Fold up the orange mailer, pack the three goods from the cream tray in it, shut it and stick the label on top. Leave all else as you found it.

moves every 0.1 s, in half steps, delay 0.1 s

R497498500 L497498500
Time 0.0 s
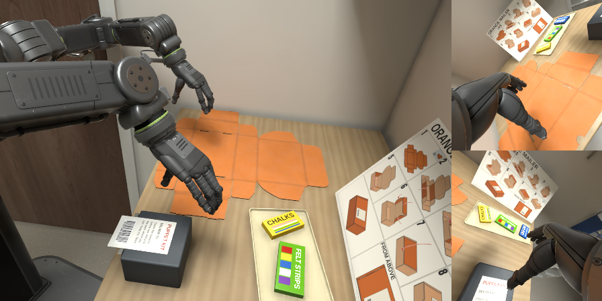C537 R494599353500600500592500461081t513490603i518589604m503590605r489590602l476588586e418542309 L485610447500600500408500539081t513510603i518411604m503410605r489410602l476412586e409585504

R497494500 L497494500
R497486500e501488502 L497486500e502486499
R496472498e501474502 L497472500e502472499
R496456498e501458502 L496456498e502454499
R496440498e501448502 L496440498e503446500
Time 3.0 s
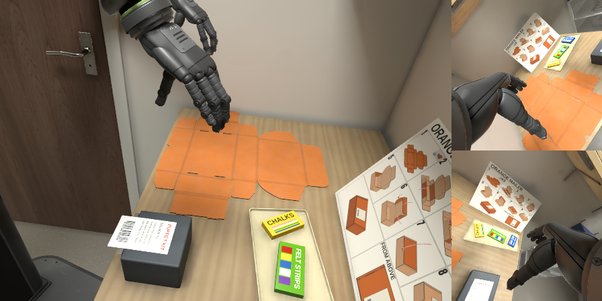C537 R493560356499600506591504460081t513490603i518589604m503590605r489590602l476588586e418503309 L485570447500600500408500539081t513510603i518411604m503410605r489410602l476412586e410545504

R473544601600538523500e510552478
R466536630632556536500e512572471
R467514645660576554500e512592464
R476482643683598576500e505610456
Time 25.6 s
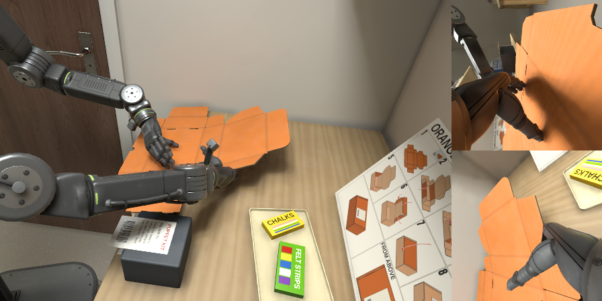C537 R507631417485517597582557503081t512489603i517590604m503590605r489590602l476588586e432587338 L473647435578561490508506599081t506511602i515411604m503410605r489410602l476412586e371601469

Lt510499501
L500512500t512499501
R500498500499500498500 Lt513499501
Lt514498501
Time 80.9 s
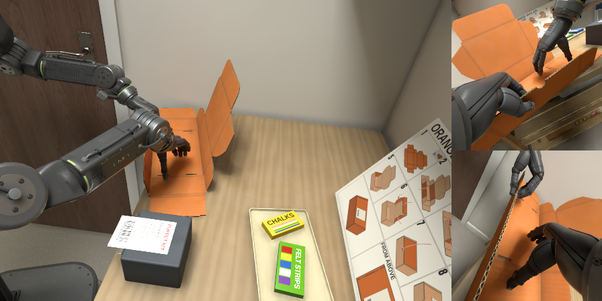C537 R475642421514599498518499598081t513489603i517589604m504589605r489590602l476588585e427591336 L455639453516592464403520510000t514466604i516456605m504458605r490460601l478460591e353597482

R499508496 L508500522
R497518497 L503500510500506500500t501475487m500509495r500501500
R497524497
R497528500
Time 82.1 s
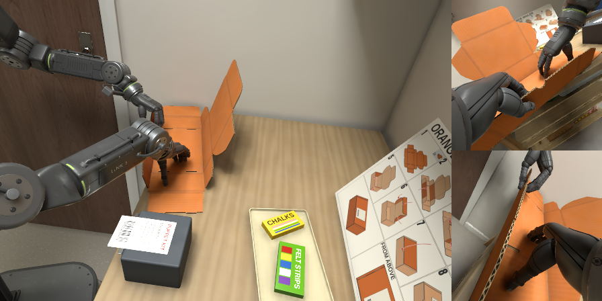C537 R475647421515599500519497598081t512488603i517589604m503589605r489590602l476588585e426592337 L456639456514592464403521515000t513466604i514456605m503458605r489461601l478460591e355595485

Lt500475487i502515492
R500512497
R500502497
R499490496496498501500m500502501 Li499513494r500501500
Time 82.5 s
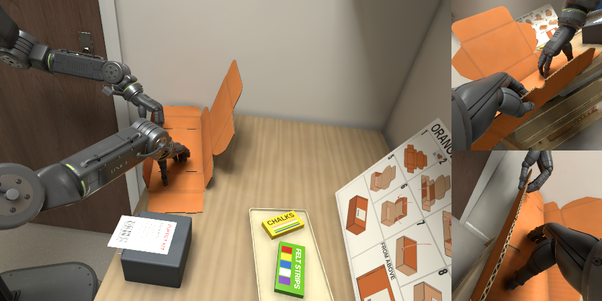C537 R475647421515599500519498598081t512489603i517589604m503589605r489590602l476588585e426592337 L456639456514592464403521515000t514467604i519456604m503459605r489461601l478460591e355595485

R491490489495488504500t501502501
R483492480495474504500m500502501
R474498472497464505500m500499500
R472502469497458505500t500499500
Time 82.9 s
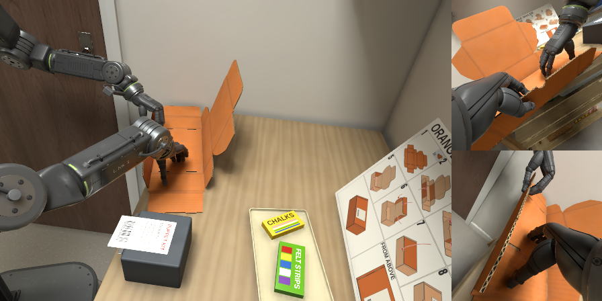C537 R473646419513599499508500600081t513491604i517589604m503591606r489590602l476588585e427591334 L457639456514592464403521515000t514467604i519456605m503459605r489461602l478460591e355595485

R470504468497456505500
R470504470497458505500 Lt498475487i497512494m501508495r501502499
R472504476497470505500m501499500
R474504485
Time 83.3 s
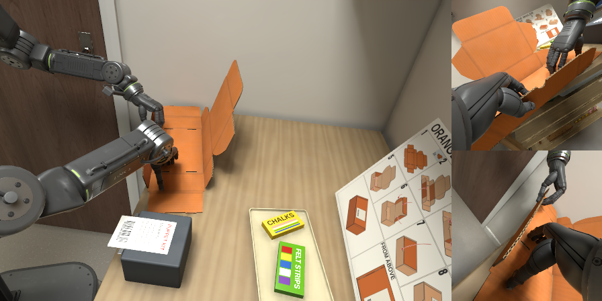C537 R469646414511599500486501599081t513490603i517589604m502592605r489590602l476588585e429589331 L457639456514592464403521515000t513466604i515456604m501459605r489461602l478460591e355595485

R477504491497492503500m502497500 Li501515493
R478504495
R472504495497506500500m502497501
R466504494497514500500m502497501 Lt498475487i499513494r500501499
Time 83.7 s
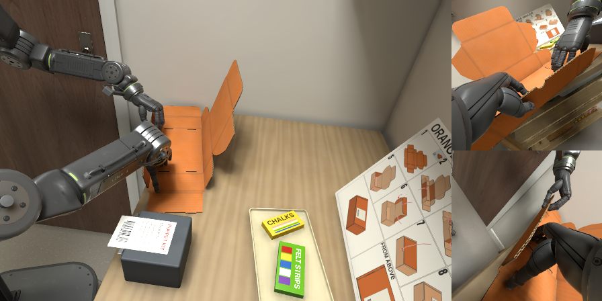C537 R466646413510599500484502599081t513490603i517589604m502591604r489590602l476588585e428590329 L457639456514592464403521515000t514467604i519456605m502459604r490461602l478460591e355595485

R461504494498520501500m503497501
R459504495498522501500
R458504496498524501500m503497501 Li496510496
R459504498497526500500
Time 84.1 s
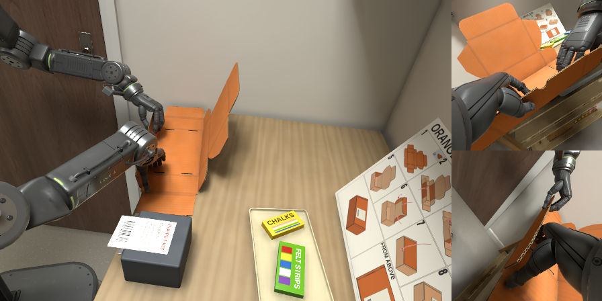C537 R460646413510599499495502600081t513490603i517589604m503590605r489590602l476588585e424592325 L456639456514592464403520515000t513467604i521457604m502459605r489460602l478460591e355595485

R463504497497522500500
R470504499497518500500i502500501m502496502 Li498511494m503509495
R480504498
R492504499498506501500
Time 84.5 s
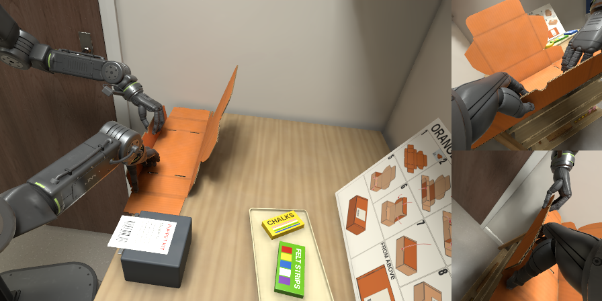C537 R455646413510599498506502600081t513490603i517589604m504590605r489590602l476588585e420595324 L456639456514592464403520516000t512467604i516457604m504458605r489458603l477459592e355595485

R518504506499506498500
R544502515499510498500
R567502524497512497500m500497501
R581502529499514496500m499499500
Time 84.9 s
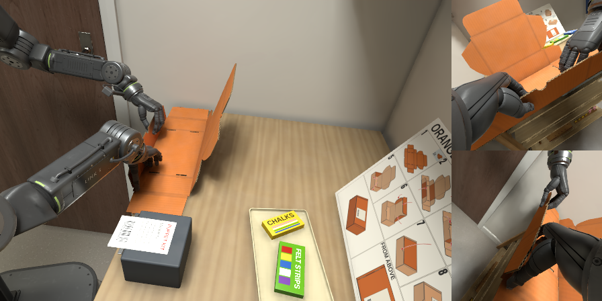C537 R460646415511599498510501599081t513490603i519589604m507587606r489590602l476588585e422594327 L456639456514592464403521515000t512467604i516457604m505458605r489459602l477460592e355595485

R585502530499516496500i499500500
R581502529499516496500m498502500
R559508521499512496500
R533518511m497503500
